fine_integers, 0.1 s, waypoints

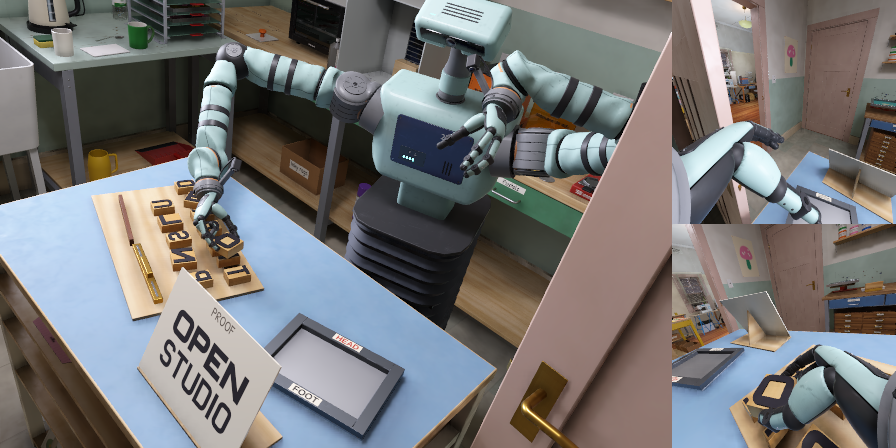R 503 -289 75, 10 82 -57, 99 -12 -1, 30, tips 13 9 104, 12 67 105, 6 38 52. L 458 120 412, 52 -51 -69, -76 -64 -10, 81, tips 13 10 103, 18 -89 104, 3 -89 105. Base. Camera 1278 262 771, -78 -31 -55, -45 88 15
50331,-28920,7453,-17552,-15480,-9147,3028,1253,938,10436,1227,6659,10522,552,3793,5247,45842,11958,41238,24011,-11854,10923,8060,1263,1025,10333,1783,-8898,10428,340,-8946,10526,0,0,0

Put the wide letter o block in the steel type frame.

51750,-23962,7425,-18031,-15090,-9445,1528,1366,2384,10257,1453,5192,10253,551,3743,5312,45816,11925,41261,24005,-11874,10913,8060,1262,1024,10334,1784,-8896,10429,340,-8945,10527,4,0,-1
